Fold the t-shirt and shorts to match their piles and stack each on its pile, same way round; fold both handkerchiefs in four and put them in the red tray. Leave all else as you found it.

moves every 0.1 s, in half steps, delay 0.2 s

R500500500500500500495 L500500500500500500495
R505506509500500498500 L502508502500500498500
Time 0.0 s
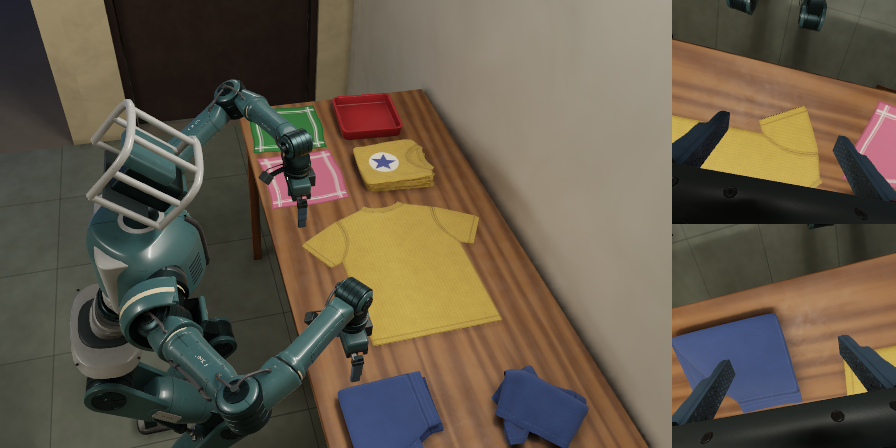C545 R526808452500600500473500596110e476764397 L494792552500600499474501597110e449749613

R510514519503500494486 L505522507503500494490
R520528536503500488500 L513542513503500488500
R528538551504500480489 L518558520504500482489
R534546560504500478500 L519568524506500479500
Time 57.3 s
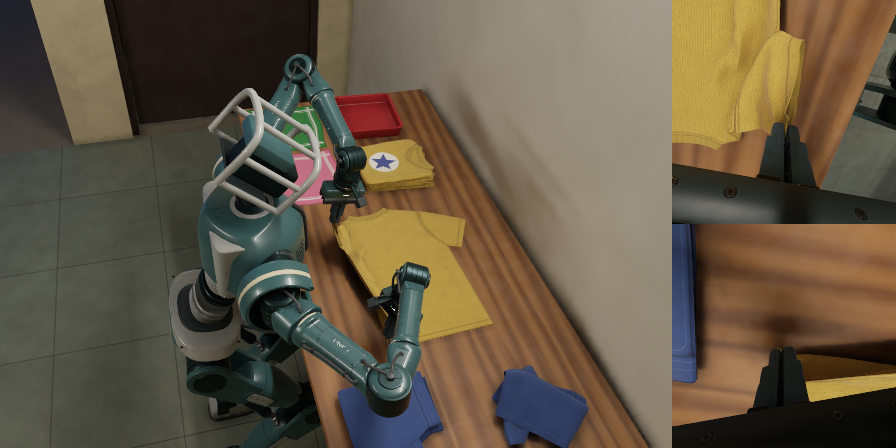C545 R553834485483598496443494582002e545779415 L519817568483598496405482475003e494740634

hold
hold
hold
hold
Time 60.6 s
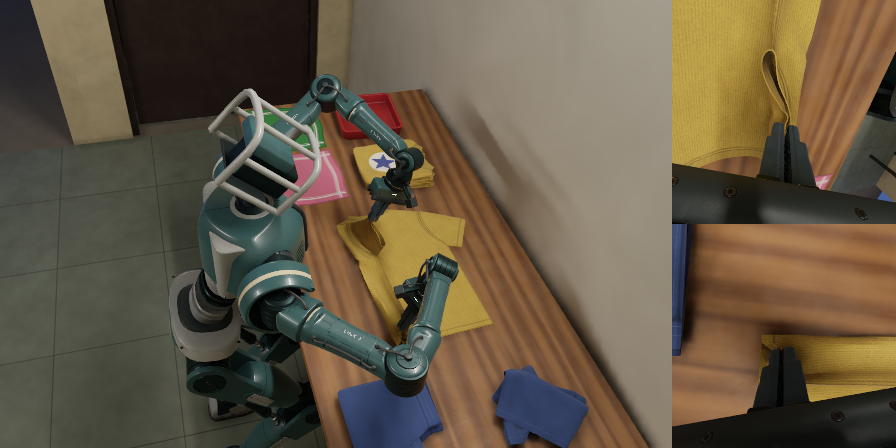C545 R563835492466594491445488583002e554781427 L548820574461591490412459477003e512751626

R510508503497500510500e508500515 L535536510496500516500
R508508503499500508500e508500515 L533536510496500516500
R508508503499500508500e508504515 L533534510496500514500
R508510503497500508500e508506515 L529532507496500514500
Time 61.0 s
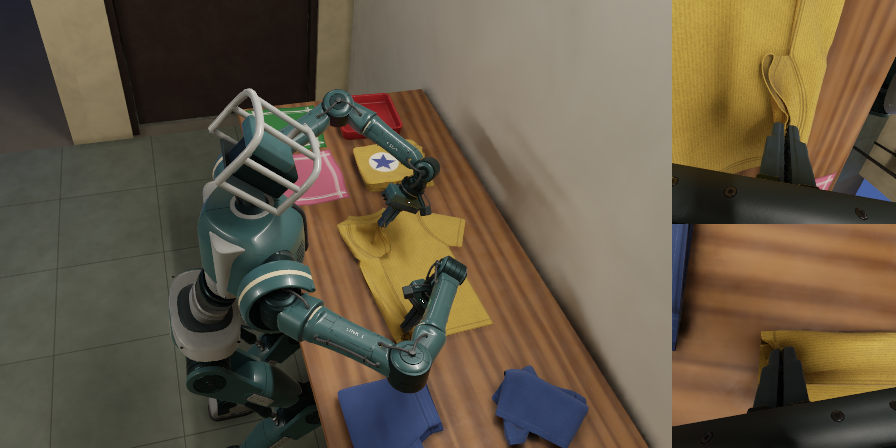C545 R565837492460591489446486583002e556782431 L555828576450586487417448478003e520760621

R508508503497500508500 L527528507497500512500
R506506501499500506500 L523524507499500510500
R506506501499500506500 L520520504499500508500
L512514503499500506500
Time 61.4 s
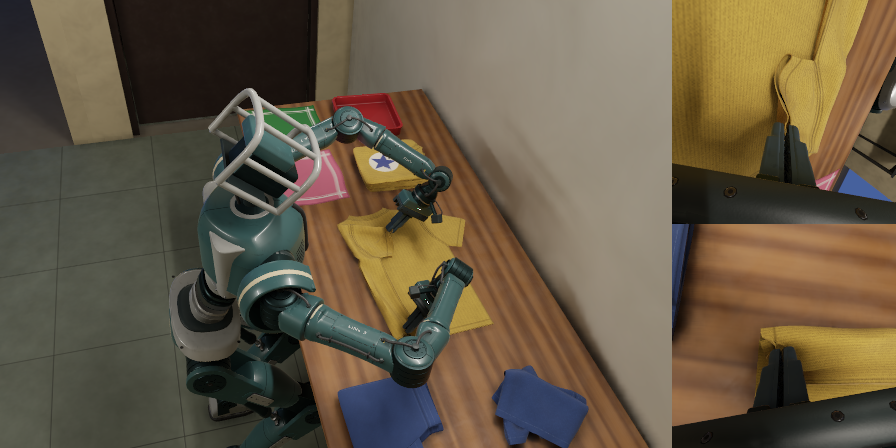C545 R567839493454588488447484583002e558783434 L562835578441579484423439480003e528771613

R502502502 L508508503
L504504500500500502500
hold
R500500500500502502500 L500500500
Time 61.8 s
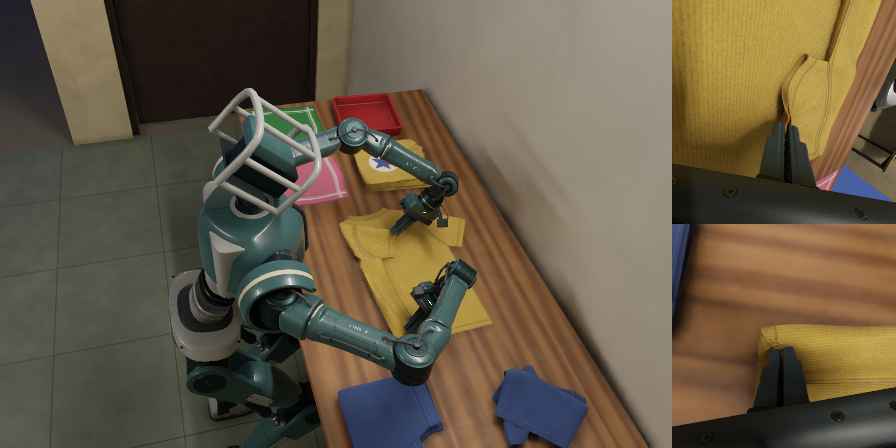C545 R568839493452587487447483583002e559783435 L565837578438577484426436480003e530774610

R500500500
hold
R502500498
R509502495500500504500 L504504504500500502500
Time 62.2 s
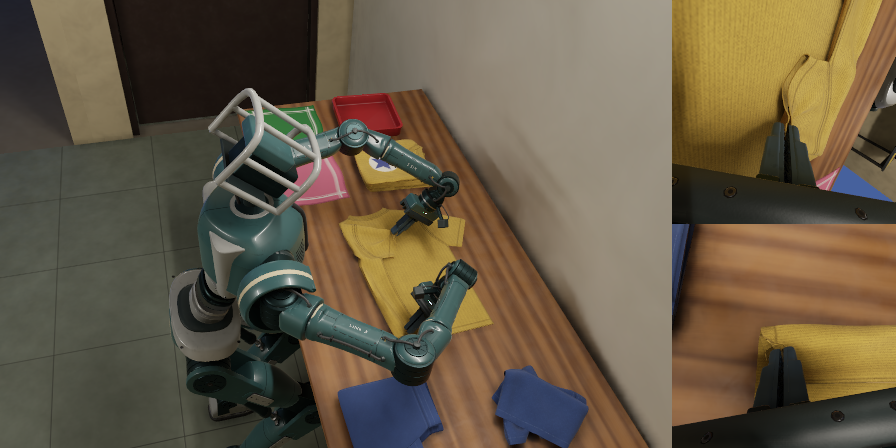C545 R568840493451586488448483583002e559783435 L565838578438577484426436480003e530774610

R515504492497500510500 L507510507498500504500
R519506490497500512500 L509512509497500506500
R519504492497500510500 L509510509
R511502493499500506500 L506506505500500502500
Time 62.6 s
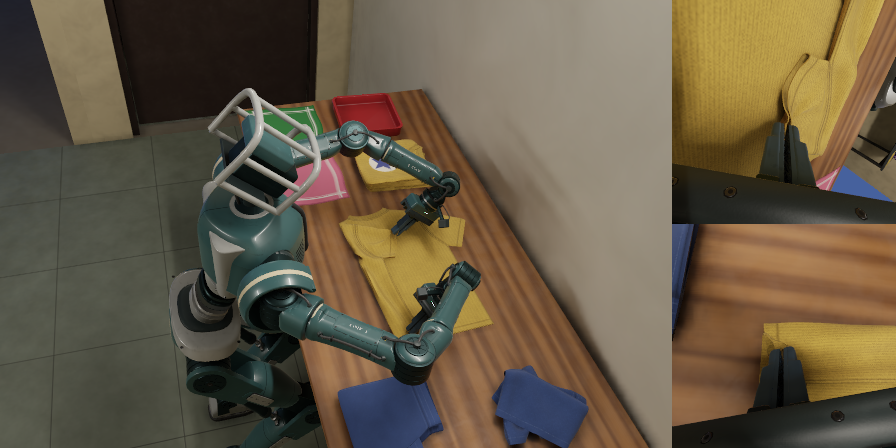C545 R569840492449585487448482584002e559784436 L566839579437576483427435481003e531776609

hold
hold
hold
hold
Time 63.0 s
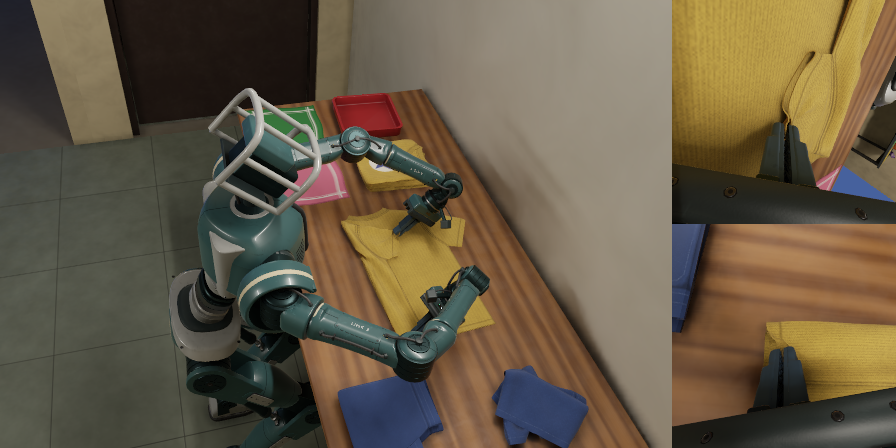C545 R572841491445582486449480584002e560785438 L567840580435574483428433481003e532778607

R500500500500500500510 L500500500500500500506
R502500500500500500507
L502500500
hold
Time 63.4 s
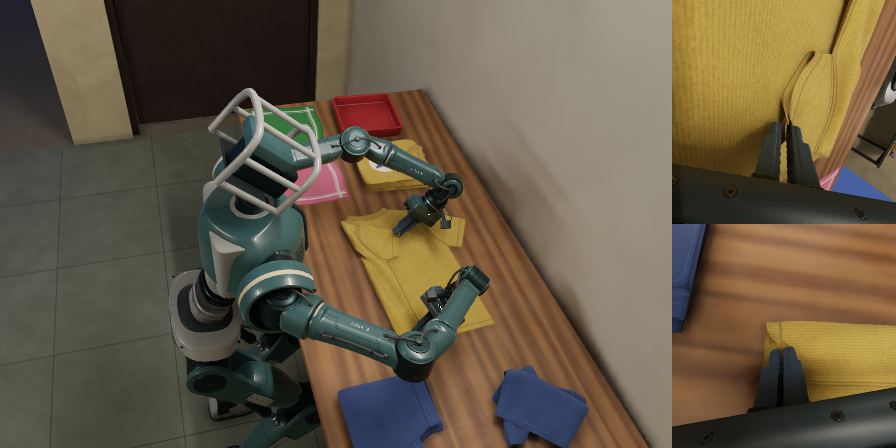C545 R572841491445582486449480584009e560785438 L567840580435574483428433481008e532778607

L500500500
hold
hold
hold
hold
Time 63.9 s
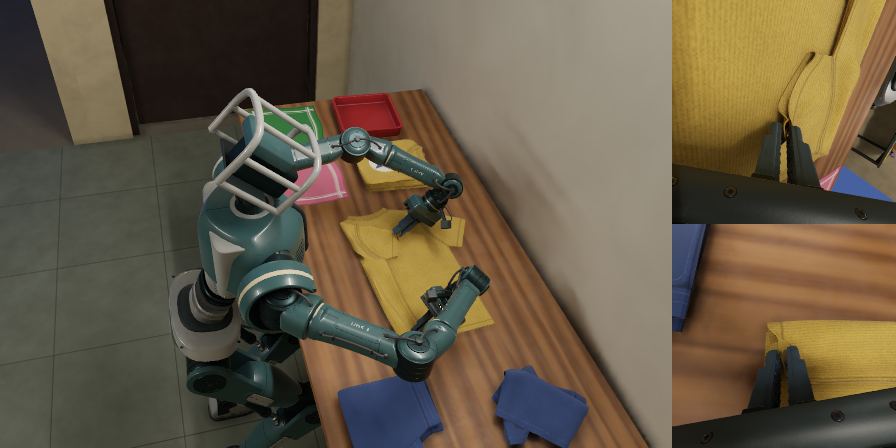C545 R572841491445582486449480584009e560785438 L567840580435574483428433481008e532779606

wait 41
R500500500498500500508 L500500500500500500509
R502500500 L502498500
R504500500500500500507 L504498502500500500505
R512500499502500496500 L510500503500500498500
R520500500503500492500 L515500506
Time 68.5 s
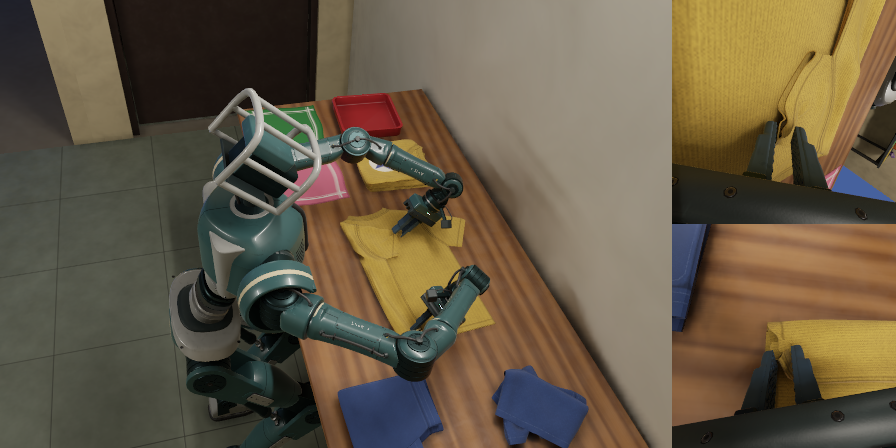C545 R572841491445582485449481584020e560785439 L567840580435574483428433481018e532779606

R530500503503500490500 L521498506502500496500
R536500506504502486500 L525498509503500492500
R536496506502508480500 L527496509504500484500
R534490506501514472500 L525490507507500477500
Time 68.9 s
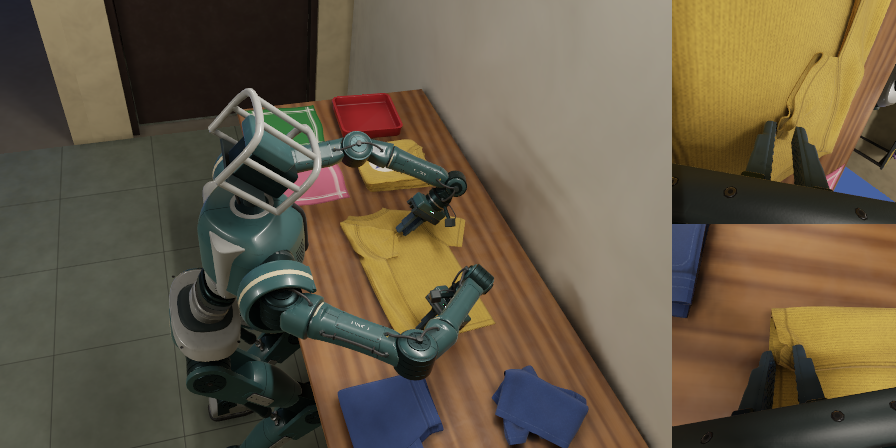C545 R577841491449585487448482583020e560784439 L571839581437576483426435480018e533780603

R532482506500518468500 L524478505507500471500
R528476505499518470500 L521472506507500473500e481444528
R520476504500514478500 L517474506506500479500
R514484502502508484500 L512482501504500486500
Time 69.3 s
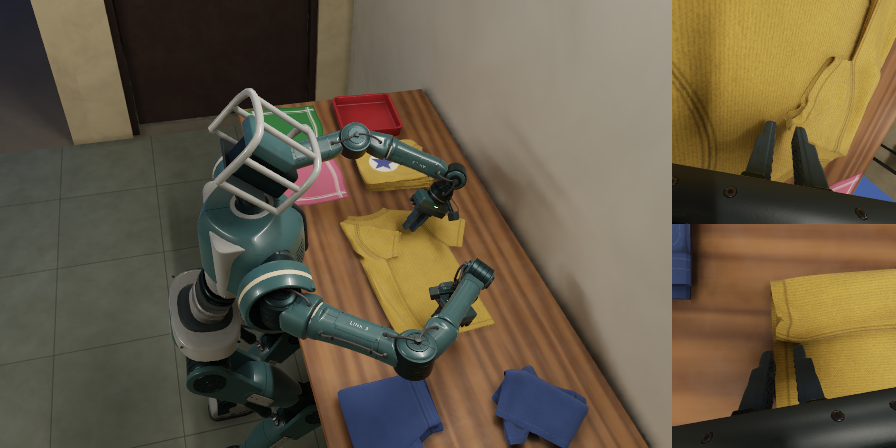C545 R584838492466594491454492589020e560782437 L576836583451586487417450478018e532774606

R506492501501504492500 L506492501501500492500
hold
R500500500
hold
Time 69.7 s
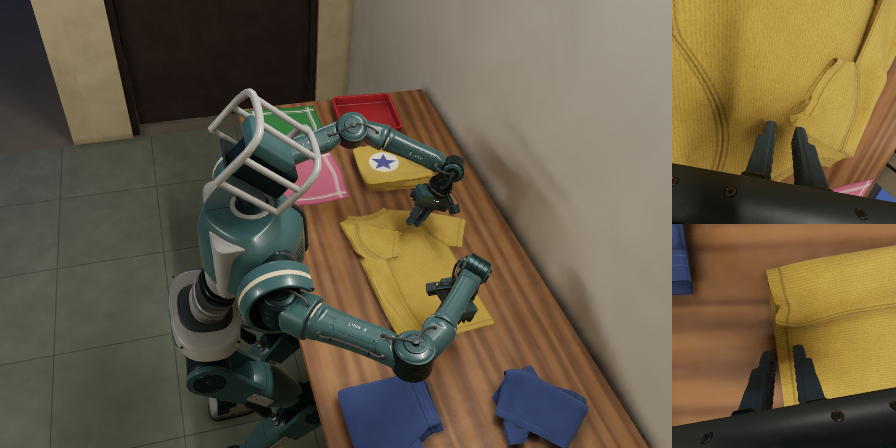C545 R587835493475597494459495591020e558779435 L578833583460591489412458477018e529767609

R500500500 L496498500
R494496501498504498500 L486496496502500496500
R488490503499512494500e495484491 L476492495503500492500
R481486506499520490500e492484485 L461488492504500486500
R475484507499524488500 L447486488504500480500
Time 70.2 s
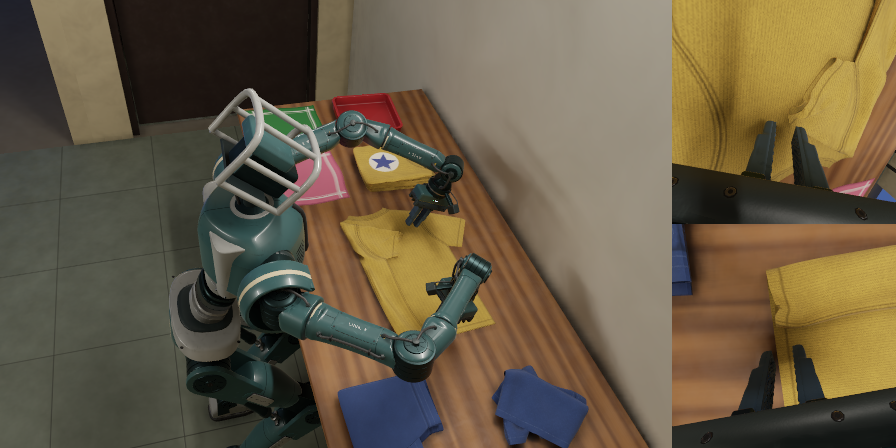C545 R586835493475597494460496591020e558779435 L577833583460591489412459477018e528766610

R471486507498528486500 L437486485506500479500
R469488509498530486500 L435490485506500479500
R469492509500532486500 L435496485504500478500
R469498509499532488500 L435500485504500480500e450462533
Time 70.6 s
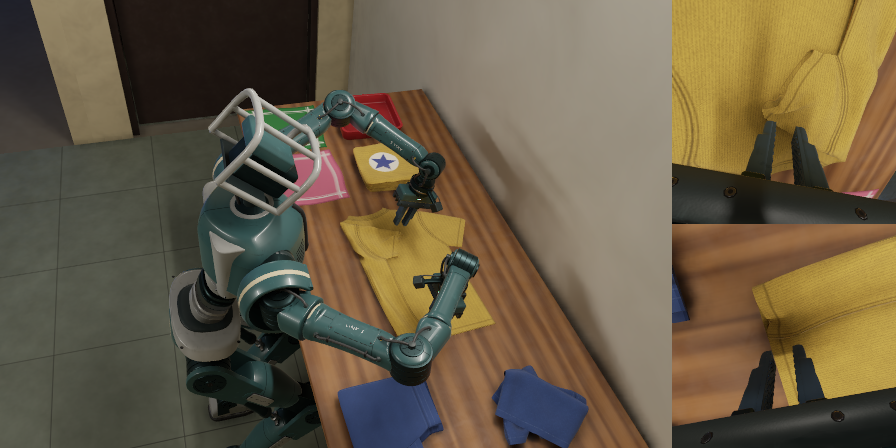C545 R581832494483598496475500597020e556776431 L567830581472596493407471475018e519756621

R465504510499532490500 L431506484504500482500e457466523
R460512512501532490500 L429514484504500484500e462472520
R460518512501532490500 L431520486504500486500
R465522508501530490500 L439524487504500486500e478498518
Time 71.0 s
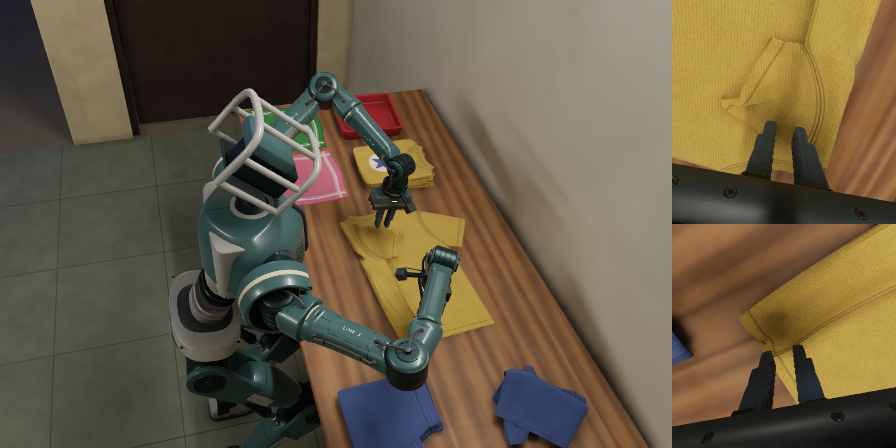C545 R574831496492600498498502600020e554775427 L553830578487599496404486474018e509748628

R473524507501528492500 L457526489504502486500e488512519
R483526506501522494500 L475528493503500490500e499514510
R492530503500512496500 L486530496
R496532502 L492532499500500498500
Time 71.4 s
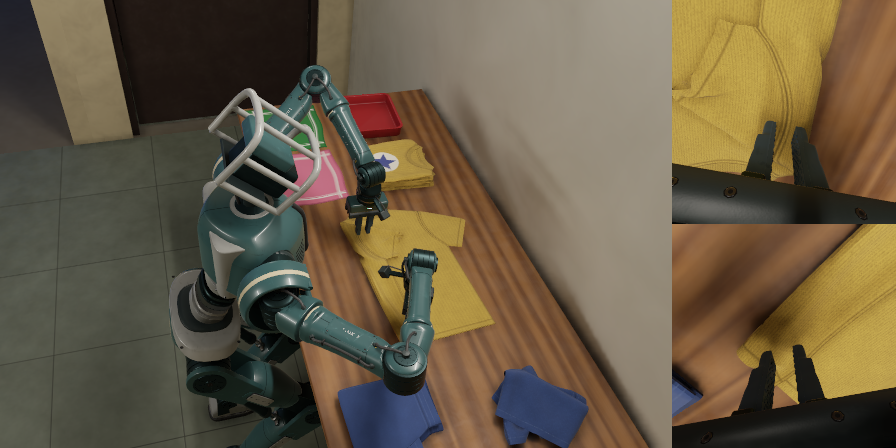C545 R567835498499600500521500598020e553776426 L540835575498600499403498474018e504747632

R498532502 L496530500
R498528502 L498524500e509520505
R500520500 L500518500e507526511
R500512500 L500510500e505522509
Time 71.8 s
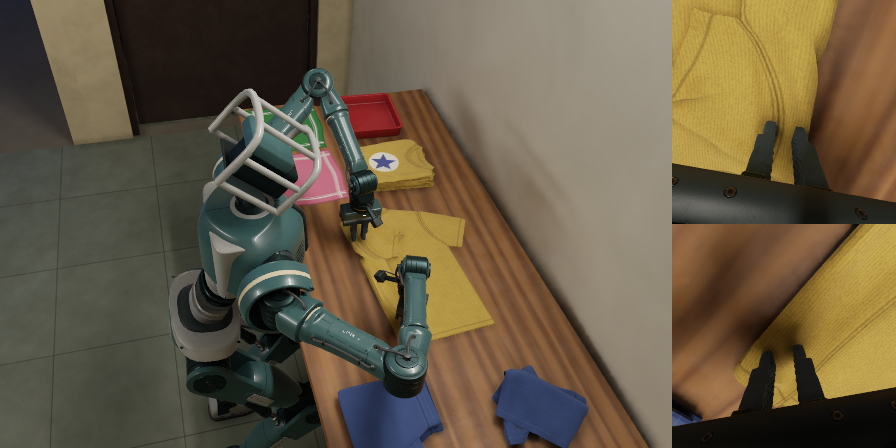C545 R566842499500600500526500597020e553779426 L538842575500600500403500474018e505749632

L500506500e504514502
hold
hold
hold
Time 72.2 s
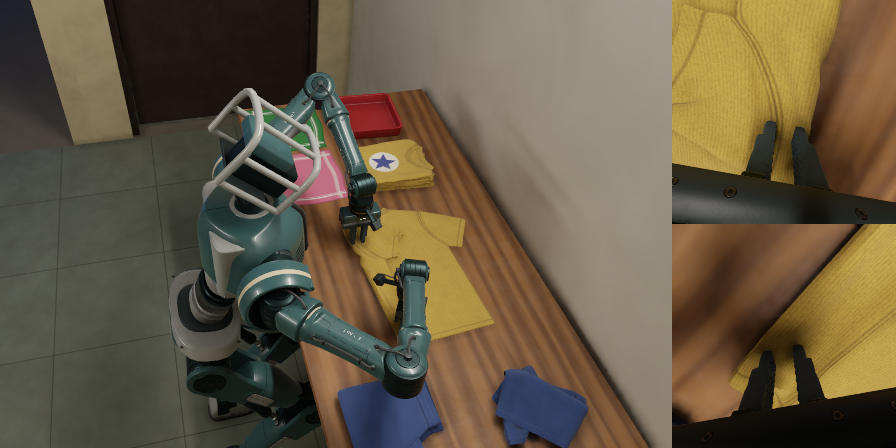C545 R566844499501600500526499597020e553780426 L538844575500600500403500474018e506753634

R492504497 L494504499
R484504496 L488504499
R477504493 L482504496
R475504491 L480504496
R475504491 L478504496
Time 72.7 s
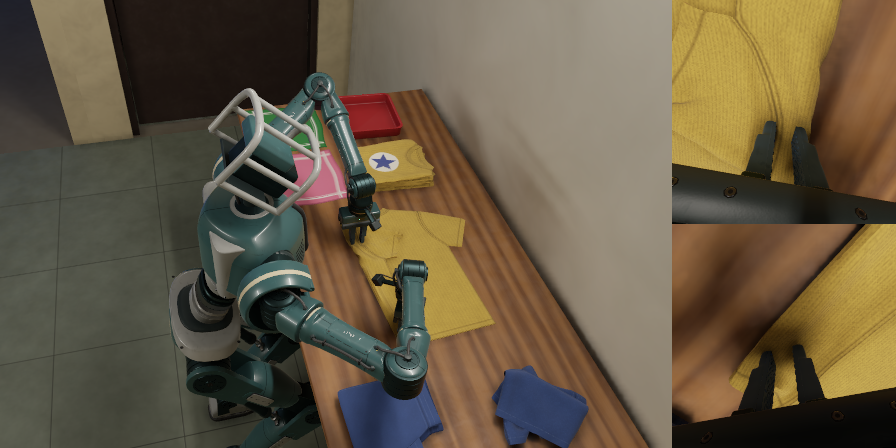C545 R564844499501600501526499597020e553780425 L537844574501600500403500474018e506753634

R477504493 L482504496
R484504496 L488504497
hold
L496504500
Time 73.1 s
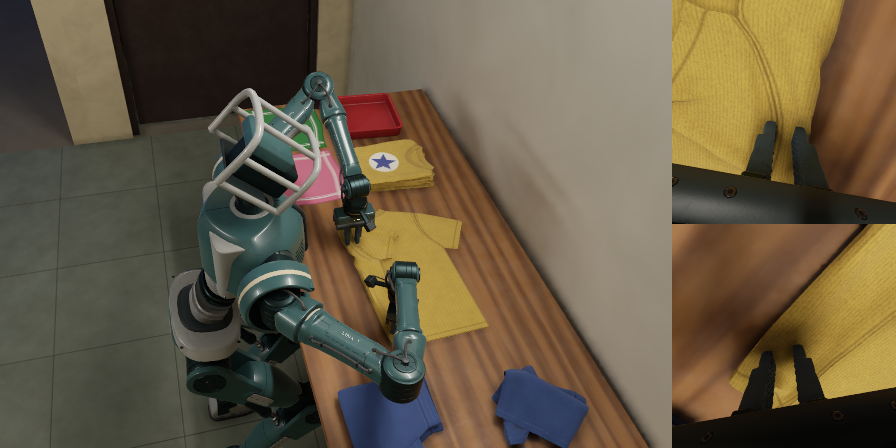C545 R559844498501600501526499597020e552780424 L534844573501600500403501474018e505753634

hold
hold
R490504497 L492504499
R481504494 L484504498
R471504491 L476504495
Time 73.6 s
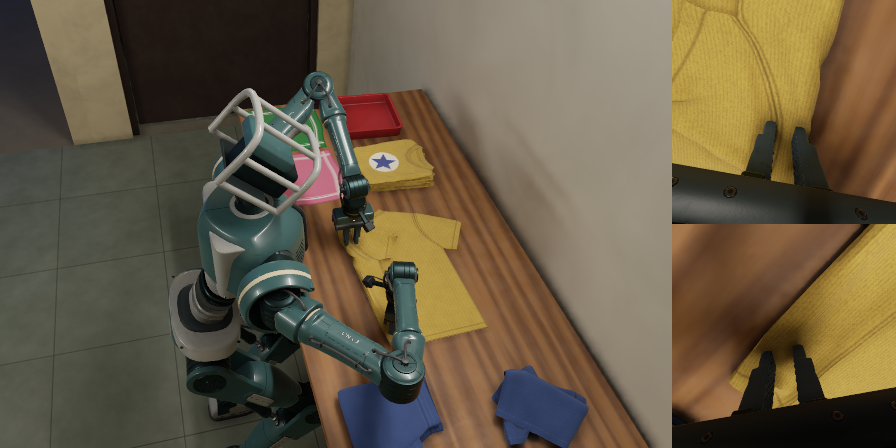C545 R559844497501600501526499597020e552780423 L533844573501600500403501474018e505753634

R467504490 L472504495
R463504490 L470504495
R461504490498500502500e495494491 L470504495
R461504490 L469504492
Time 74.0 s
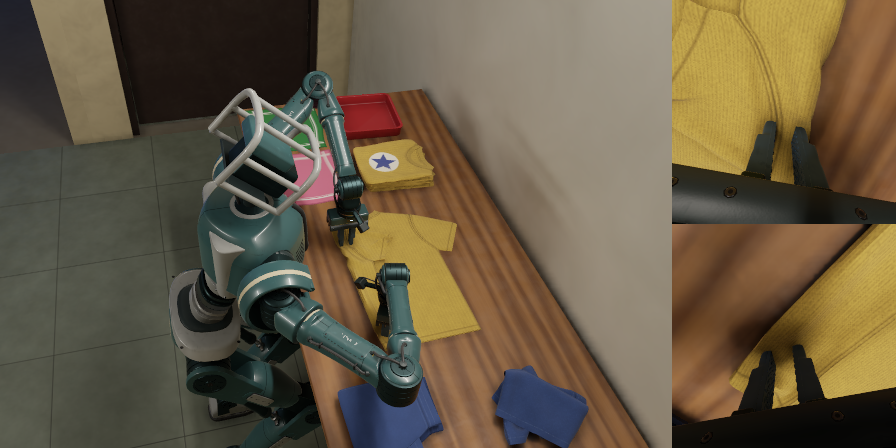C545 R553844496501600501526499597020e550781422 L529844572501600500403501474018e505753635

R463504490 L471504493
R471504493 L476504495
R479504494 L482504498e498494496
R486504496 L490504499
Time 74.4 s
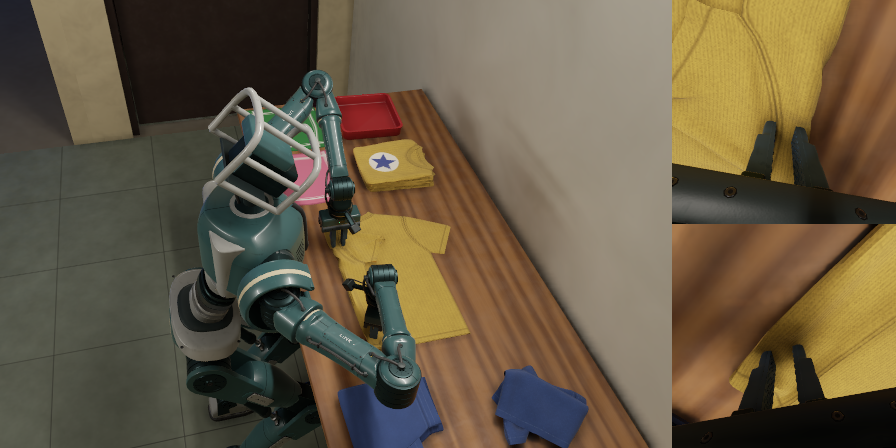C545 R545844494501600500526500597020e549780420 L523844571501600500403501474018e505752635

hold
L496504500
hold
hold
R498498500500502502500 L498498500
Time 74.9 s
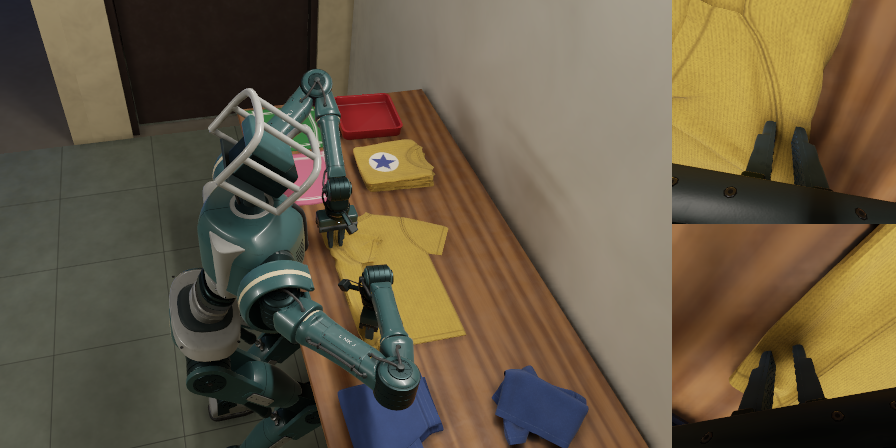C545 R543844494501600500526500597020e549780420 L522844571501600500403501474018e504751634

R498488498500504502500 L498490500500500502503
R502474498500506500500 L500480500
R504462500500506500500 L504470500
R508458501500508500500 L508466503
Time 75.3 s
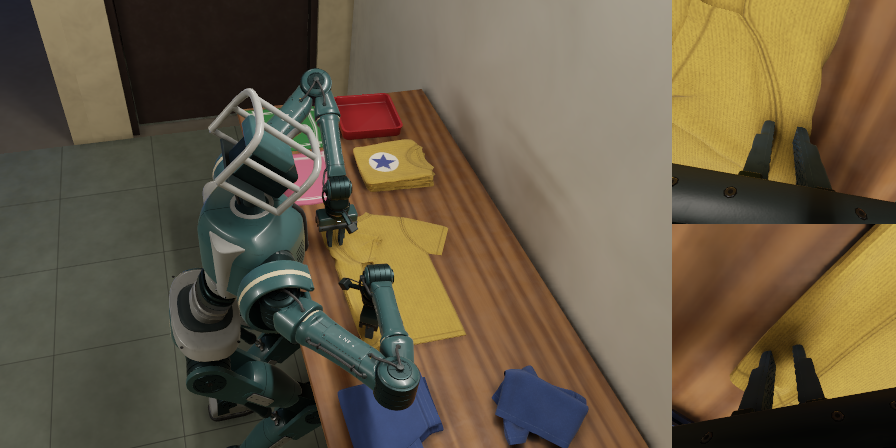C545 R543842494500600500528500596020e549780420 L521842571500600500403500474021e504751634

R510462499500512500503 L511466505
R518470500500520500500 L521470506
R526480501500526500500 L533476508500500500503
R540484502500528500500 L549480512
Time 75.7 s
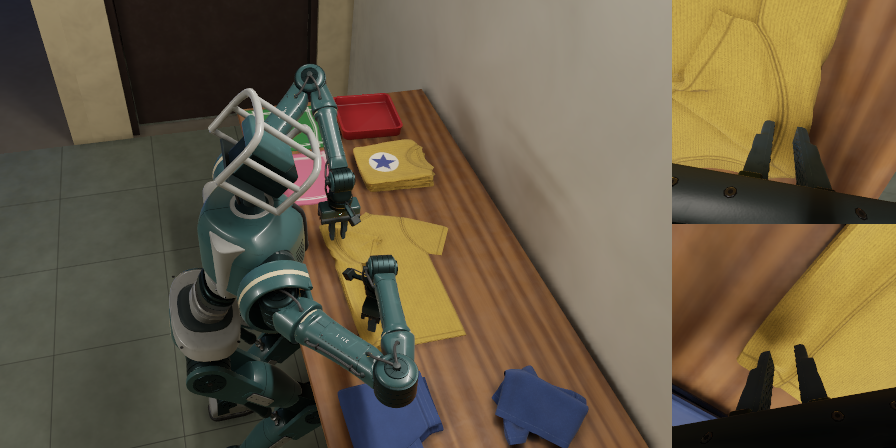C545 R545834494500600500535500594023e548777419 L523835571500600500403500474021e500748635

R552486502500528500503e502488504 L566480517502500500504
R562488501500530500500 L580482521e513500489
R568490502500530500500 L588484522e520502486
R570492502500530500500 L594488523e526508485
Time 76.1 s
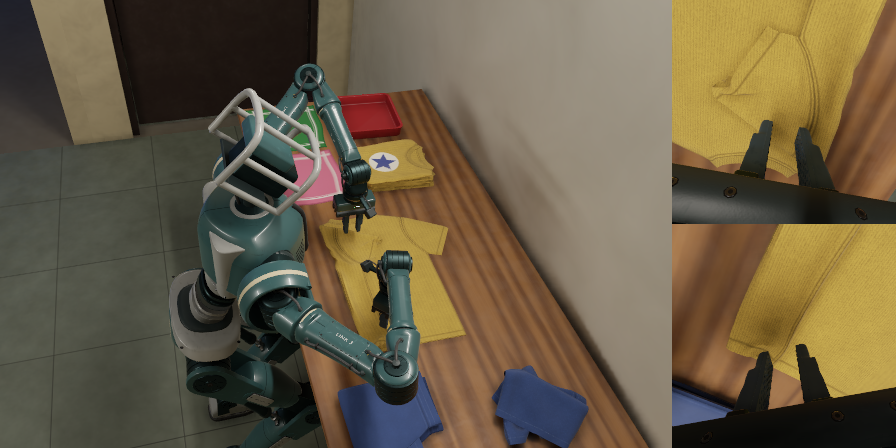C545 R554831494500600500554500584026e548775419 L535831574500600500403500474025e500748636

R570494502500530500500 L596490523500500500503e530512483
R568496502500530498500 L592492522e532514481
R564498501500528498503 L586496522e532514479
R560500503500526498500 L584502521e535518476
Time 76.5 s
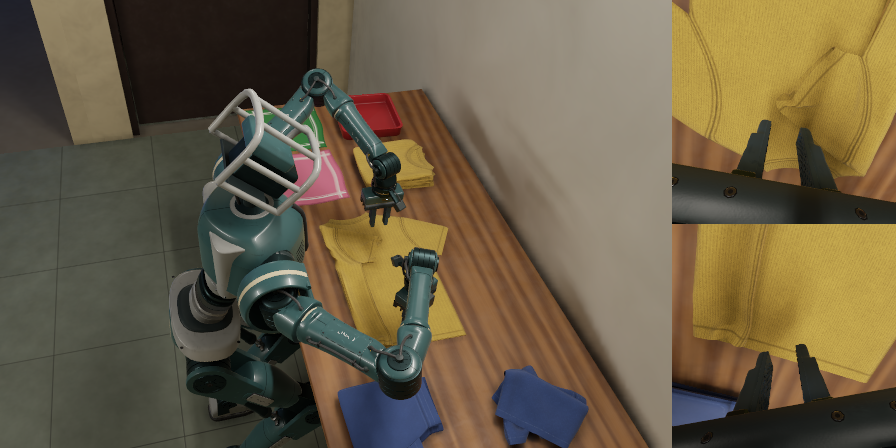C545 R569829494499600500571500570026e550774422 L555828579499600500403499474028e505750632

R560504503500524500500 L588506522e539522472
R562508503500522500500 L592510524e542526468
R564510503500522498500 L594512525
R564512503500522498500 L592516524
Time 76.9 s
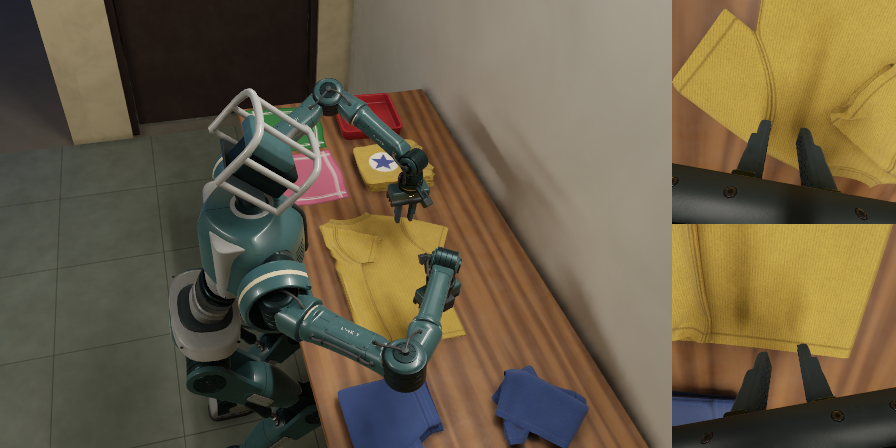C545 R583829495499600500583501556029e553774426 L573828583499600500403499474028e513754627

R560514505500522498500 L588518524500500498503
R552516504500522500500 L580520521
R546516503500524500500 L570522518
R534518502500524498500 L553524512
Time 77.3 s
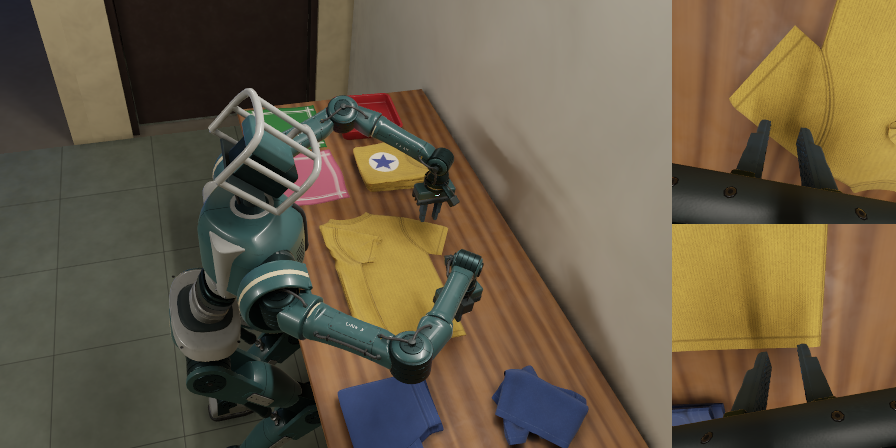C545 R595832495500600500591500541029e556775431 L592832588500600500403499474031e523761618

R524522501500520498500 L537524510
R514524500500512498500 L521524506
R508526499 L512526503
R504528500 L506528501
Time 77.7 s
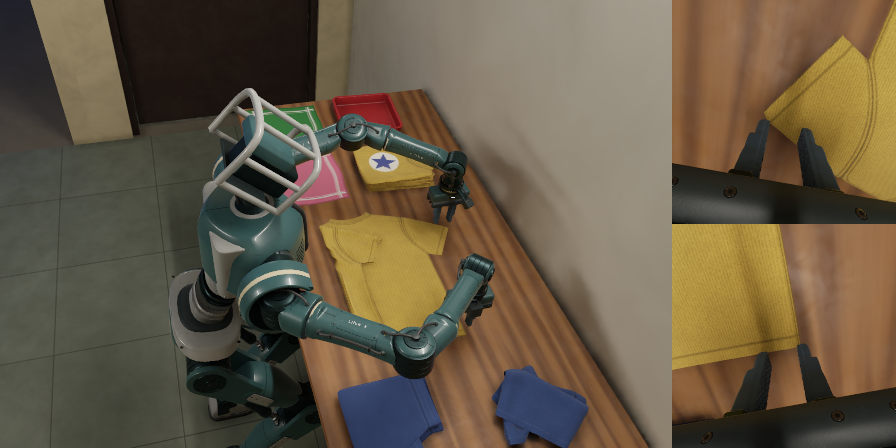C545 R602837495500600500596500527029e558777435 L603836591500600500403500474031e530770609

R502528500500500500500 L504526502
R502526500 L504524502
R500522500 L502520500
R500514500 L500514498
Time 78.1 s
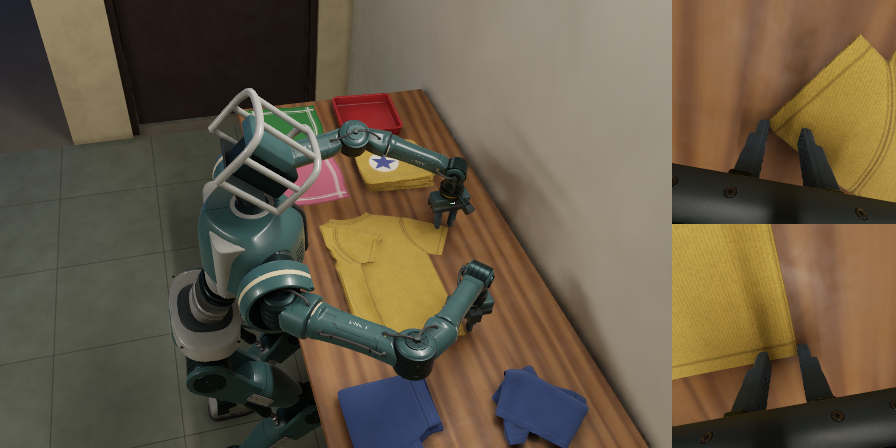C545 R603842495500600500597500526029e559779436 L604842591500600500403500474031e531773607

R500508500 L500508500500500502497
hold
L500504500500500500500
hold
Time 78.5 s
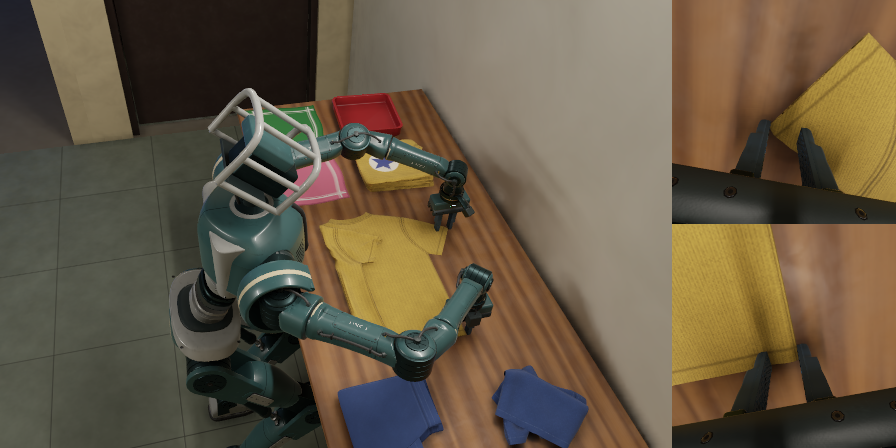C545 R603845495500600500597500526029e559780436 L604844591500600500403500474029e531775607

hold
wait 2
R498502500500500504496 L498504500500500504496
R496502500499500508490 L496504498499500506490
R494504499 L494504497499500506500
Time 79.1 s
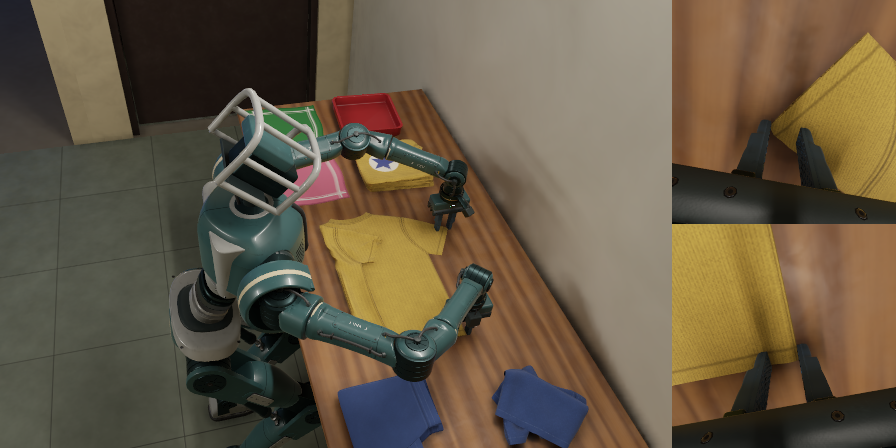C545 R603845495500600500597500526029e559780436 L604844591500600500403500474028e531775607

R494502497498500502493 L494504499500500502494
R492502497 L492504499
R494502497500500500494 L492504499500500500494
R492502497500500500494 L490504499500500502494
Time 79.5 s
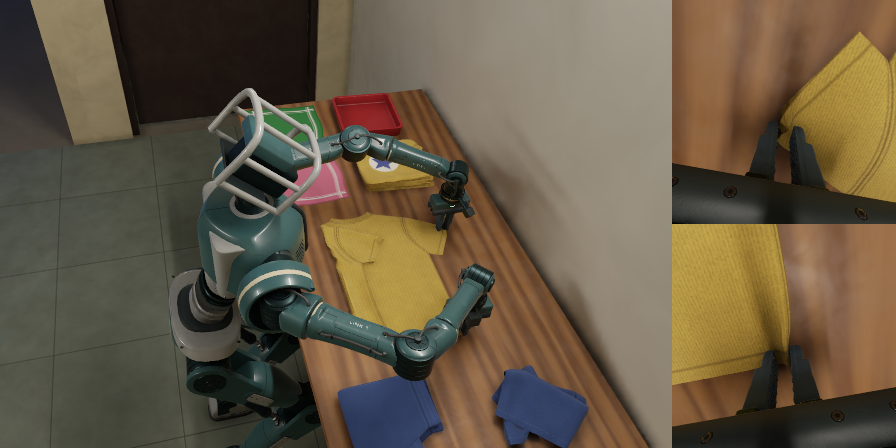C545 R602845495497600499597503526012e559781437 L603844590497600499403497474013e532776606

R492504497 L490504499
R494502499 L494504499500500500495
hold
L498504500
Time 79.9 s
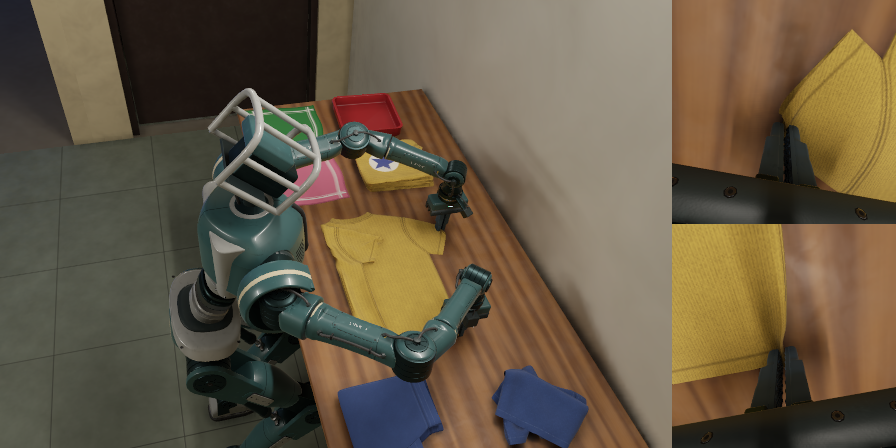C545 R600845495497600499597503526005e559781436 L601844590497600499403496474004e531775608

hold
hold
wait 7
L496502500
R498500498 L490496497
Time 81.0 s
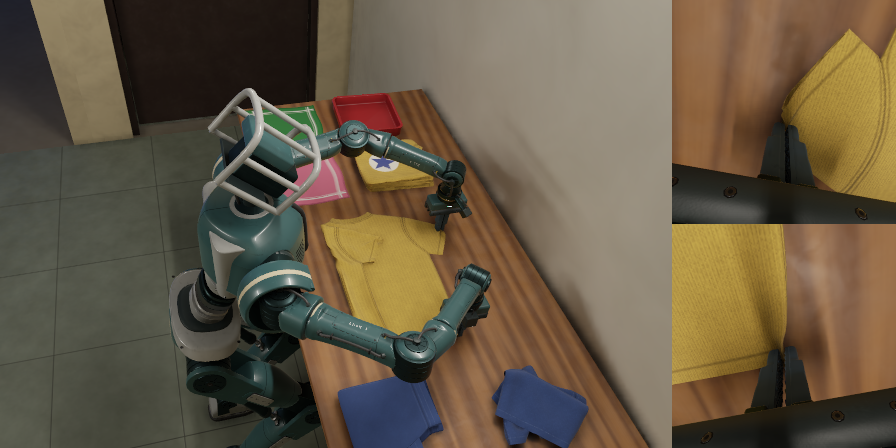C545 R600845495497600499597503526005e559781435 L601844590497600499403497474002e531774608

R494496497502500498500 L484488496
R492494497502500496500 L479478494
R490490499501500494500 L471468493
R488486499501500494500 L465464490500500498500e479456528
